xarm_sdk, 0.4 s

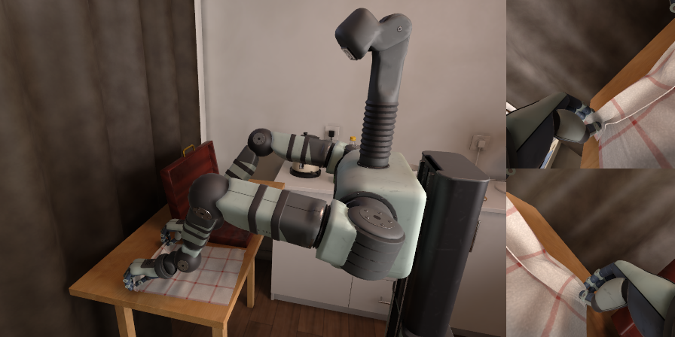R 665 -113 21, 47 0 -88, 88 0 47, 1, tips 14 35 103, 18 48 105, 4 48 105, -11 44 102. L 651 91 19, 45 0 -89, -88 -15 -45, 0, tips 13 -36 103, 18 -48 105, 4 -47 105, -11 -44 102. Base. Camera 147 720 637, 24 -91 -34, -97 -25 1
right.set_servo_cartesian([665.1, -112.9, 21.3, 151.7, 0.3, 89.9])
right.set_gripper_position(6)
right.move_thumb(13.6, 34.8, 102.8)
right.move_index(17.7, 48.2, 104.8)
right.move_middle(3.9, 47.7, 104.6)
right.move_ring(-10.5, 43.9, 101.9)
left.set_servo_cartesian([650.5, 91.2, 18.8, -153.2, -3.9, -82.3])
left.set_gripper_position(0)
left.move_thumb(12.9, -36.1, 102.6)
left.move_index(17.7, -47.9, 104.8)
left.move_middle(3.7, -47.0, 104.5)
left.move_ring(-10.6, -43.6, 102.2)
base.move(0.0, 0.0, 0.0)

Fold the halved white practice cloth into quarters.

right.set_servo_cartesian([665.1, -112.9, 21.5, 151.7, 0.3, 89.9])
right.set_gripper_position(210)
right.move_thumb(12.5, 22.9, 104.9)
right.move_index(17.7, 54.7, 105.5)
right.move_middle(2.9, 54.4, 105.1)
right.move_ring(-10.5, 54.1, 102.0)
left.set_servo_cartesian([650.5, 91.1, 18.9, -153.2, -3.9, -82.3])
left.set_gripper_position(200)
left.move_thumb(12.8, -23.2, 104.7)
left.move_index(17.5, -54.9, 105.8)
left.move_middle(3.7, -53.6, 105.5)
left.move_ring(-10.6, -54.9, 102.2)
base.move(-0.1, 0.1, 0.0)
